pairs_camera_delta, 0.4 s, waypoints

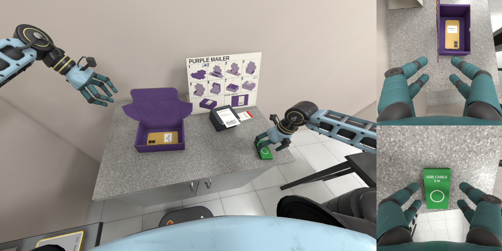R 368 95 586, 0 61 79, 100 -2 2, 69, tips 19 -43 131, 19 43 131, -19 43 131, -19 -43 131. L -317 -116 502, 50 50 71, 8 79 -61, 39, tips 19 28 131, 19 -28 131, -19 -28 131, -19 28 131. Base. Camera 564, 0 -61 -79

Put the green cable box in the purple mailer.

R: position x=-5 y=+20 z=+20 rotation rx=+0.0 ry=+0.6 rz=+0.8 grip=+1 thumb thumb_x=+0 thumb_y=+0 thumb_z=+0 index index_x=+0 index_y=+0 index_z=+0 middle middle_x=+0 middle_y=-1 middle_z=+0 ring ring_x=+0 ring_y=+0 ring_z=+0 | L: position x=+0 y=+0 z=+0 rotation rx=+0.0 ry=+0.1 rz=-0.1 grip=-1 thumb thumb_x=+0 thumb_y=+0 thumb_z=+0 index index_x=+0 index_y=+0 index_z=+1 middle middle_x=+0 middle_y=+0 middle_z=+0 ring ring_x=+0 ring_y=+0 ring_z=+1 | base forward=+0 left=+0 turn_left=+0.0
